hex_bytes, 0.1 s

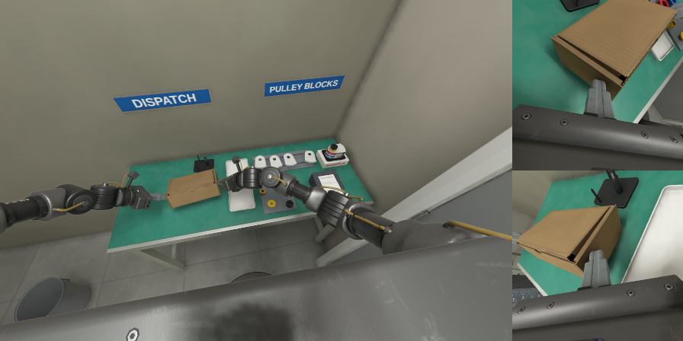R -160 690 435, -71 63 32, 63 36 69, 0. L -397 691 361, 56 73 38, 73 -23 -64, 0. Base. Head -9 54. Camera 783, 0 81 59, 100 0 0

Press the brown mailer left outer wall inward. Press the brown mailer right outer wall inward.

7B17F78047E28877A1FFA7BF82781E863852881FFB800800800800800
